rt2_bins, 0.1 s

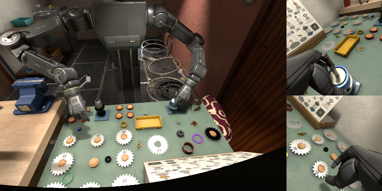R 470 -184 931, -3 12 -99, 97 26 1, 10, tips 13 23 105, 13 55 105, 5 37 62, -9 34 55, -18 33 50. L 368 270 878, -17 -30 -94, -86 50 0, 39, tips 13 -3 105, 12 -75 105, 5 -36 59, -8 -35 51, -18 -33 47. Base. Camera 886 24 1404, -74 9 -66, 12 99 0

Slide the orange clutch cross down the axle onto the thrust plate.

0 128 128 128 128 128 128 222 128 128 128 128 128 128 128 128 128 128 128 128 128 128 128 129 128 133 128 128 128 130 128 128 128 128 128 128 128 128 128 128 128 128 129 128 129 128 128 128
